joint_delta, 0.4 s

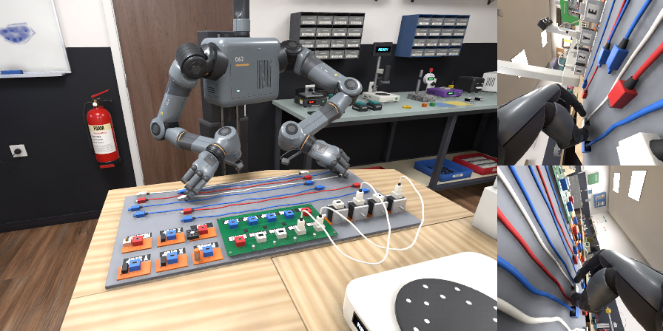R joints -28 21 -21 123 -57 -90 46, 331 -397 27, -20 -68 -70, 80 -53 28, 8, tips 15 30 122, 25 63 125, 6 44 75, -13 40 67. L joints 58 33 -98 107 2 -110 83, 509 89 27, 27 66 -71, -96 9 -28, 9, tips 14 -29 123, 25 -65 124, 6 -44 75, -13 -40 67. Torso joints 690. Base. Camera 1033 -676 444, -74 53 -41, 58 81 -1

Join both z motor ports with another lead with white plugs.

R499501503495504504503495t502503501i500494500m500500500r500500499 L500499499496501504501493t503495500i499506500m500500499r500500500 B500500500
